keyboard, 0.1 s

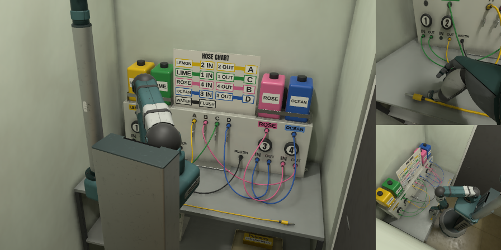R -218 1006 1396, -55 80 22, 39 2 92, 27, tips 15 18 124, 15 76 125, 6 43 74. Base. Camera 1072, 0 45 89, 100 -1 0

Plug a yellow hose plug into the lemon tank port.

> a9 f5 s2 q2 x1
